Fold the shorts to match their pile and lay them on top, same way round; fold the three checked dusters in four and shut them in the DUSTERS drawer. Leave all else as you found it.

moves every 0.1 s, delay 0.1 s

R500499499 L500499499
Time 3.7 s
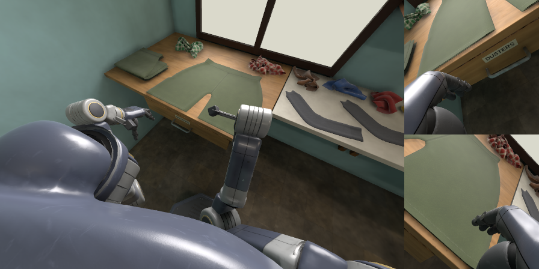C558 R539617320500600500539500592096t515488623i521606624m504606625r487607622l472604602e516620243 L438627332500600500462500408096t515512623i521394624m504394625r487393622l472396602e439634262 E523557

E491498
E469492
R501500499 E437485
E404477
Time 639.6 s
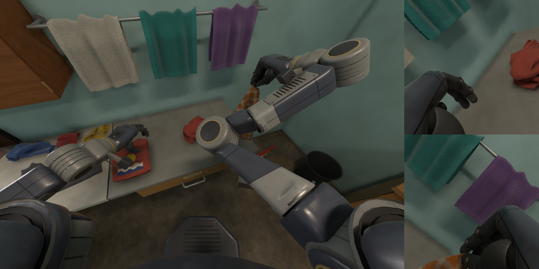C552 R550572357482591538461458582000t514541624i522552626m504545624r487547622l473549609e514578300 L442616323508594533477534409052t515487624i523420625m506420626r490460566l478461560e380580222 E500552

hold
hold
hold
hold
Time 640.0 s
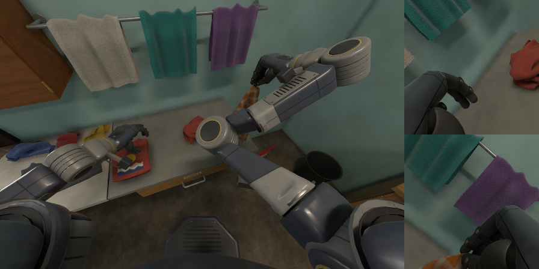C552 R550571357482591538461458582000t514541624i522552626m504545624r487547622l473549609e514577300 L442616322508594533477534409052t515487624i523420625m506420626r490460566l478461560e380580222 E500552

hold
hold
hold
hold
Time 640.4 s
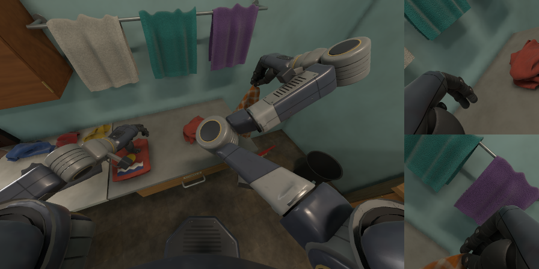C552 R550571357482591538461458582000t514541624i522552626m504545624r487547622l473549609e514577300 L442616322508594533477534409052t515487624i523420625m506420626r490460566l478461560e380580222 E500552

hold
hold
hold
hold
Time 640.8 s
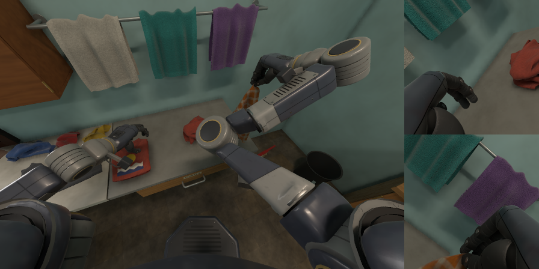C552 R550571357482591538461458582000t514541624i522552626m504545624r487547622l473549609e514577300 L442616322508594533477534409052t515487624i523420625m506420626r490460566l478461560e380580222 E500552

hold
hold
hold
hold
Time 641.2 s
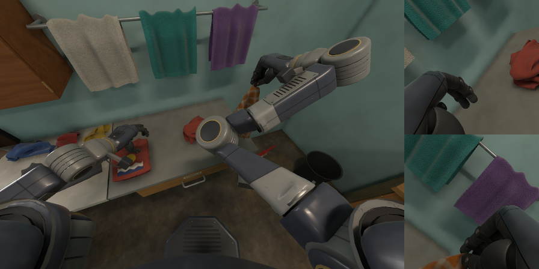C552 R550571357482591538461458582000t514541624i522552626m504545624r487547622l473549609e514577300 L442616322508594533477534409052t515487624i523420625m506420626r490460566l478461560e380580222 E500552

hold
hold
hold
hold
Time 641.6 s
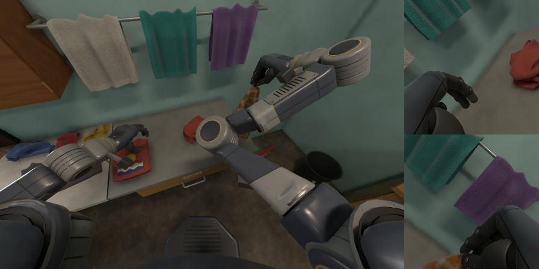C552 R550571357482591538461458582000t514541624i522552626m504545624r487547622l473549609e514577300 L442616322508594533477534409052t515487624i523420625m506420626r490460566l478461560e380580222 E500552

hold
hold
hold
hold
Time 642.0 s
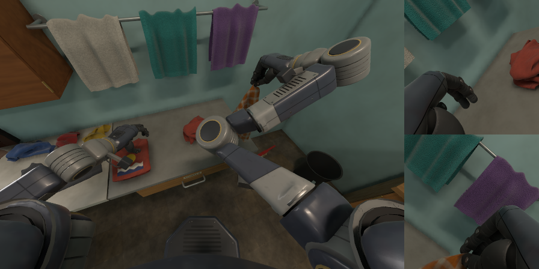C552 R550571357482591538461458582000t514541624i522552626m504545624r487547622l473549609e514577300 L442616322508594533477534409052t515487624i523420625m506420626r490460566l478461560e380580222 E500552

hold
hold
hold
hold
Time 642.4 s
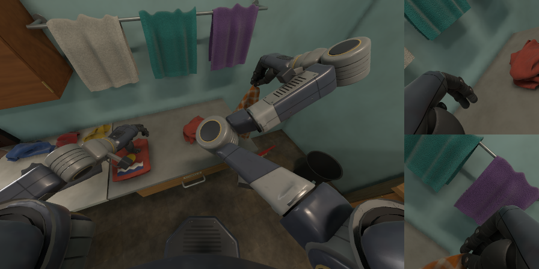C552 R550571357482591538461458582000t514541624i522552626m504545624r487547622l473549609e514577300 L442616322508594533477534409052t515487624i523420625m506420626r490460566l478461560e380580222 E500552

hold
hold
hold
hold
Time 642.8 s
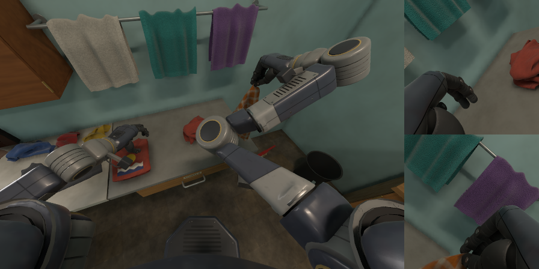C552 R550571357482591538461458582000t514541624i522552626m504545624r487547622l473549609e514577300 L442616322508594533477534409052t515487624i523420625m506420626r490460566l478461560e380580222 E500552

hold
hold
hold
hold
hold
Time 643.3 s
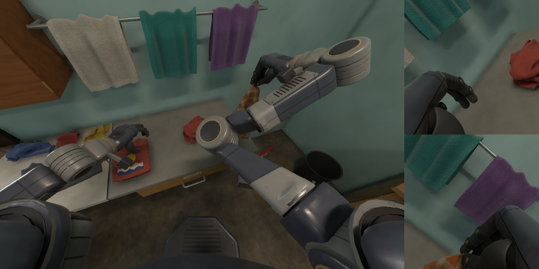C552 R550571357482591538461458582000t514541624i522552626m504545624r487547622l473549609e514577300 L442616322508594533477534409052t515487624i523420625m506420626r490460566l478461560e380580222 E500552

hold
hold
hold
hold
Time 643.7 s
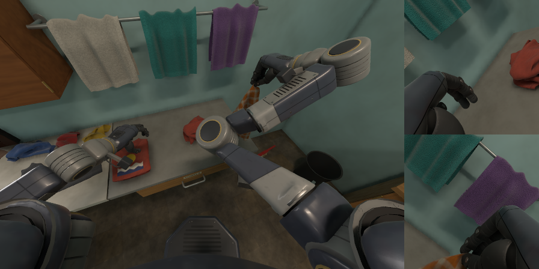C552 R550571357482591538461458582000t514541624i522552626m504545624r487547622l473549609e514577300 L442616322508594533477534409052t515487624i523420625m506420626r490460566l478461560e380580222 E500552

hold
R501498497502500500500 L504498498500499497500
R499496496503500501500 L507496496499498493500
R497493495504500502500 L511495494499497488500
R497491494505501503500 L514494494498496485500
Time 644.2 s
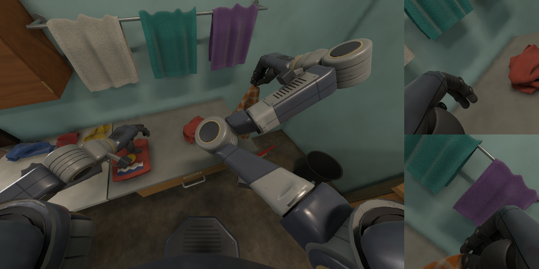C552 R550570357481589541462455581000t514541624i522552626m504545624r487547622l473549609e513578299 L444615322515594532481535408052t515487624i523420625m506420626r490460566l478461560e380581222 E500552

R497491494506501503500 L516494493498496484500
R497491494506501502500 L516494493498496484500
R496491494506501502500 L516494493498496484500
R496491494506501503500 L515494493498496484500
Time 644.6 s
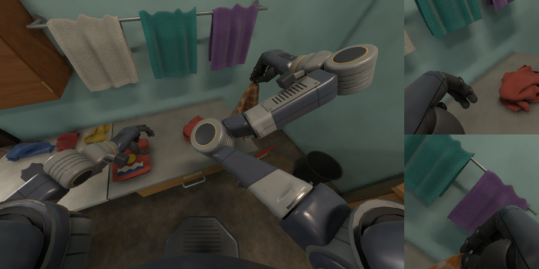C552 R548566355478585549465447577000t514541624i522552626m504545624r487547622l473549609e510577297 L452613319535588531496535406052t515487624i523420625m506420626r490460566l478461560e383588218 E500552

R496491494505501503500 L515494493498496484500e509515492
R496491494505501502500 L516495493498496485500e506509493
R497491494506501502500 L516495493498496485500e499495496
R497491495506501503500 L515495493498496484500e495485498
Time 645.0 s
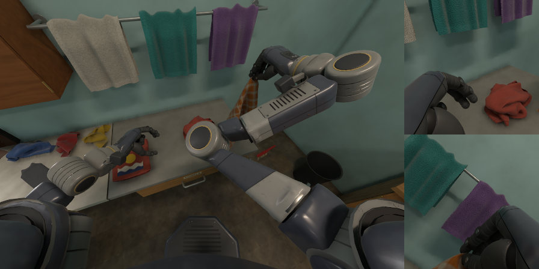C552 R545562353476579556468439573000t514541624i522552626m504545624r487547622l473549609e507577295 L459610317554578532510531406052t515487624i523420625m506420626r490460566l478461560e387594214 E500552

R496491495506501503500 L515495493499496484500e495485499
R496491494506501502500 L516495493499496484500e496489501
R496491494506501502500 L516495493498496484500e497494502
R496491494505501503500 L517495493498496484500e498499502
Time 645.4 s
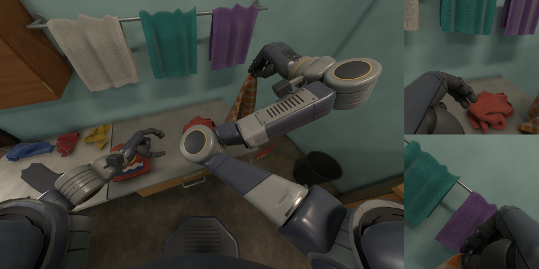C552 R543558351474573564472431567000t514541624i522552626m504545624r487547622l473549609e504577292 L466608314569563534523525406052t515487624i523420625m506420626r490460566l478461560e385589213 E500552

R497492494505501503500 L517495492498496484500e500502502
R497491494506501502500 L517496493498496484500e501506503
R496491494506501502500 L516496493498496483500e502508503
R496491494506501503500 L516495492498496483500e504509504
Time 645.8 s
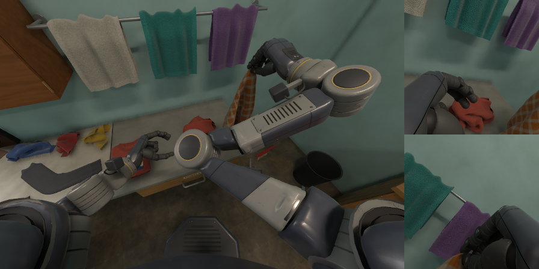C552 R541554349473566570475425561000t514541624i522552626m504545624r487547622l473549609e501577288 L474605311581545537534515407052t515487624i523420625m506420626r490460566l478461560e385590214 E500552

R496492495506501503500 L517495493498496484500e504513505
R497492495505501502500 L517495493498496485500e505515506
R497493495504501502500 L513496494498497488500e505513504
R498495496504500501500 L509497496499498491500e503509503
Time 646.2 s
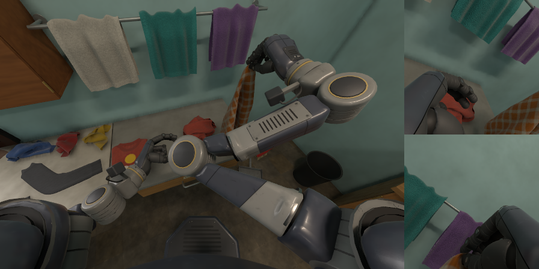C552 R539550348472559575479419556000t514541624i522552626m504545624r487547622l473549609e498578285 L481603309587526541542503409052t515487624i523420625m506420626r490460566l478461560e387595215 E500552

R500497498502500501500 L505498497500499495500e503504503
R501499499
R501500499500500500500 L501500499
hold
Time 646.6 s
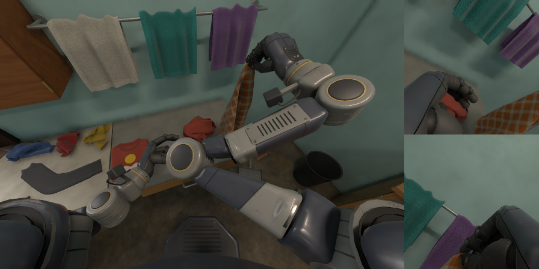C552 R538549347471557577480418554000t514541624i522552626m504545624r487547622l473549609e497578283 L483602308588521542543500410052t515487624i523420625m506420626r490460566l478461560e388598216 E500552

hold
hold
hold
hold
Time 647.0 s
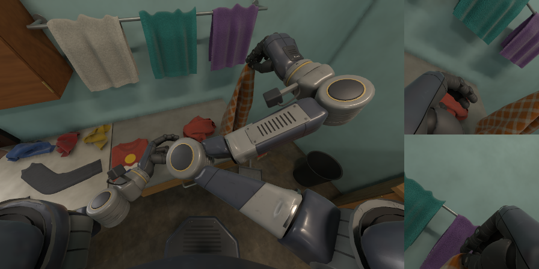C552 R538549347471557577480418554000t514541624i522552626m504545624r487547622l473549609e497578283 L483602308588521542543500410052t515487624i523420625m506420626r490460566l478461560e388598216 E500552

Re501505501
Re512522507
R502499499e523537512
Re529540512
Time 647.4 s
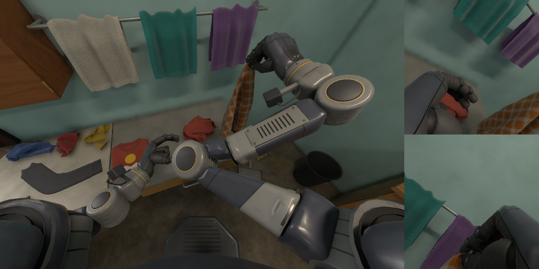C552 R538549347471557577480418554000t514541624i522552626m504545624r487547622l473549609e499583285 L483602308588521542543500410052t515487624i523420625m506420626r490460566l478461560e388598216 E500552

Re532538511
Re534536509
Re536532507
Re537529506
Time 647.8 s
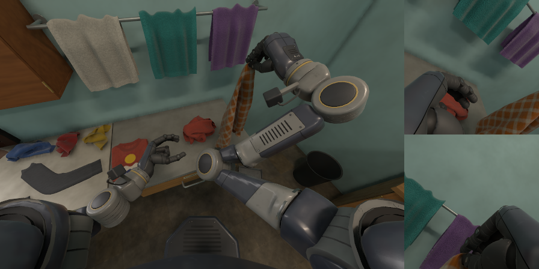C552 R538549347472557577480418554000t514541624i522552626m504545624r487547622l473549609e513600290 L483602308588521542543500410052t515487624i523420625m506420626r490460566l478461560e388598216 E500552

Re538526505
Re539522503
Re539519501
Re539516500
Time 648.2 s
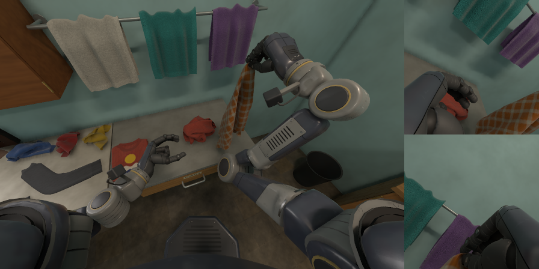C552 R538549347471557577480418554000t514541624i522552626m504545624r487547622l473549609e530611292 L483602308588521542543500410052t515487624i523420625m506420626r490460566l478461560e388598216 E500552

R501500498e536513500
Re522507499
hold
hold
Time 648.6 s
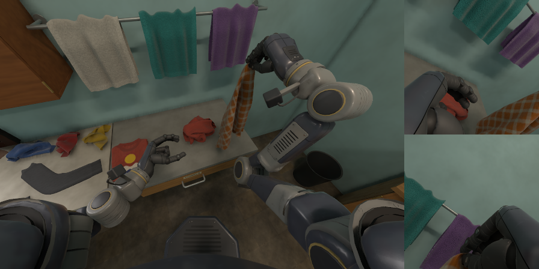C552 R538550347471557577480418554000t514541624i522552626m504545624r487547622l473549609e544616292 L483602308588521542543500410052t515487624i523420625m506420626r490460566l478461560e388598216 E500552

hold
hold
hold
R501498499 L501498499
R501493499e500494500 L501493499e499494502
